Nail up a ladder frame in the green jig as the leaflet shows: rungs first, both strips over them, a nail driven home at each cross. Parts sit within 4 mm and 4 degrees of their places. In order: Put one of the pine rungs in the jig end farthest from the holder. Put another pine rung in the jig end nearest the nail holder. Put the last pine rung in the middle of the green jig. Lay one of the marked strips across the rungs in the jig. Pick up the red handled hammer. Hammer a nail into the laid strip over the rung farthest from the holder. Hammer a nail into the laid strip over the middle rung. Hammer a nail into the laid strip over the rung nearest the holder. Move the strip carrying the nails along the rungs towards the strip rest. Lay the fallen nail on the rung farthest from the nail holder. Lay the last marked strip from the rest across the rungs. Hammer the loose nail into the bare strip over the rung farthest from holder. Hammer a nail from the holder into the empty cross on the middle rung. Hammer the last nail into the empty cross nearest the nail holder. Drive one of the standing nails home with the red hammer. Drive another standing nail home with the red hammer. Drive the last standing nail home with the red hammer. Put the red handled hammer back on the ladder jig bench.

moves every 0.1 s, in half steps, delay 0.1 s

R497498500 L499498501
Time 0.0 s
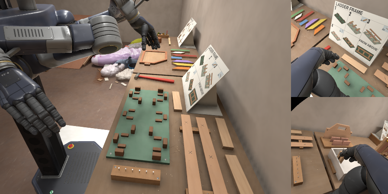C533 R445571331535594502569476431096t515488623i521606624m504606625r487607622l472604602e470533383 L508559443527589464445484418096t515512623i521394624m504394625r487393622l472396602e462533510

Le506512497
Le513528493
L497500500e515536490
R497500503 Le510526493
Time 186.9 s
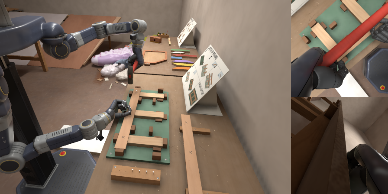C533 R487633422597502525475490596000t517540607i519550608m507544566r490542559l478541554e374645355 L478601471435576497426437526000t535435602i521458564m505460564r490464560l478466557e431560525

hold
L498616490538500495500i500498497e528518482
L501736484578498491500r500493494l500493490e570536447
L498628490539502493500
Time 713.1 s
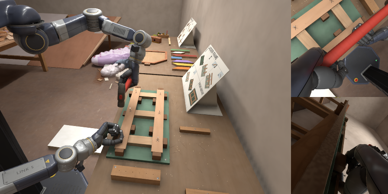C533 R482633377597516519481493598000t517540606i520552608m506544567r490542560l478541554e380619291 L471598418418556487444425535000t535435602i520458564m506460564r490463560l478466557e435538479

hold
Lm499499498
L493516502503498497500
L471616516535484489500i500499496e497504503
L446716531569470483500e515508487
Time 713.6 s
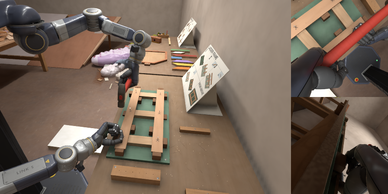C533 R482633377597516519481493598000t517540606i520552608m506544567r490542560l478541554e380619291 L471600418418556488443425534000t535435602i520458564m505460564r490463560l478466557e435538479

Re496504507 L472598515531486491500m500498498r499493493e507504496
L528376480458516504500e481488515
L547304473437524509500i501499497e483484512
L525380482458516504500
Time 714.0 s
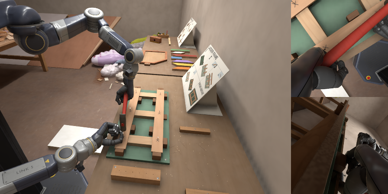C533 R482633377597516519481493598000t517540606i520552607m506544567r490542560l478541554e379619292 L468613420421560491439423518000t535435602i520458563m505459564r490463560l478466557e435537478

hold
L497496497494502500500i500499497
L497496497
Lm501499498l500493491
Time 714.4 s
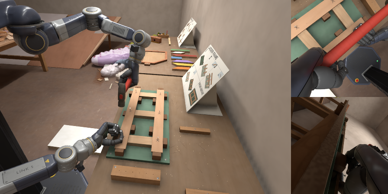C533 R482633377597516519481493598000t517540606i520552607m506544567r490542560l478541554e379619292 L471599418419556487443426535000t535435602i521458564m505459564r490463560l478466557e435537479

hold
hold
L482574510522488494500
L454696528563472489500m500499498e515516490
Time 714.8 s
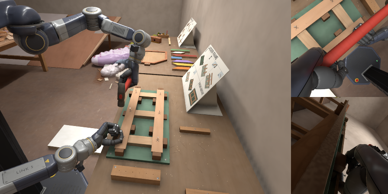C533 R482633377597516519481493598000t517540606i520552608m506544567r490542560l478541554e379619292 L471600418419557487442425532000t535435602i521458563m506460564r490463560l478466557e435537479

L458656524551480490500e519512485
L511442491480508500500e492492506
L547306473437524509500l499493491e482484513
L533354477449520504500i499499497r500493492e492494506
